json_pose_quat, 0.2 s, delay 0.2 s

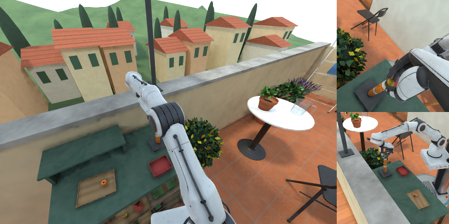R 640 98 1002, 0 -1 -100, -76 -65 1, 21, tips 20 45 177, 34 87 178, 9 87 179, -14 57 94, -30 55 85. Base. Camera 27 140 1566, 77 -15 -62, -20 -98 0
{"arm": {"position": [0.640, 0.098, 1.002], "rotation": [0.004, 0.909, -0.416, 0.000], "gripper": 0.021, "thumb": [0.020, 0.045, 0.177], "index": [0.034, 0.087, 0.178], "middle": [0.009, 0.087, 0.179], "ring": [-0.014, 0.057, 0.094], "little": [-0.030, 0.055, 0.085]}, "base": [0.000, 0.000, 0.000]}

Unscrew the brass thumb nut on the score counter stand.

{"arm": {"position": [0.640, 0.098, 1.001], "rotation": [0.001, 0.904, -0.428, -0.005], "gripper": 0.004, "thumb": [0.023, 0.058, 0.173], "index": [0.033, 0.080, 0.176], "middle": [0.008, 0.078, 0.175], "ring": [-0.014, 0.057, 0.090], "little": [-0.029, 0.055, 0.080]}}
